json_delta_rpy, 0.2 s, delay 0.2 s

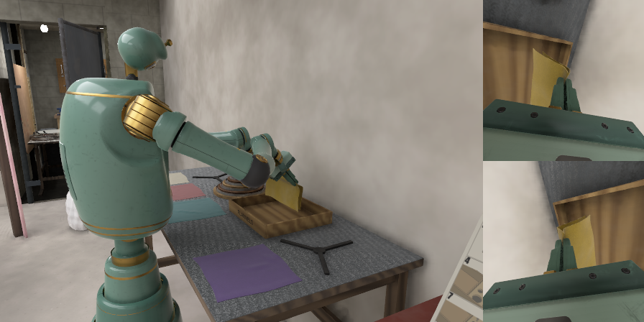R 613 -85 175, 67 -1 -74, -74 0 -67, 2. L 614 112 177, 67 0 -75, 75 0 67, 2. Base. Camera -108 -1131 540, 42 88 -22, 90 -43 -1

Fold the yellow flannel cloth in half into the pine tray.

{"right": {"position": {"x": 24.2, "y": -0.7, "z": -6.2}, "rotation": {"roll": -0.2, "pitch": -0.6, "yaw": -0.1}, "grip": 0.00}, "left": {"position": {"x": 25.6, "y": 0.2, "z": -6.1}, "rotation": {"roll": -0.2, "pitch": -0.8, "yaw": 0.0}, "grip": 0.00}}
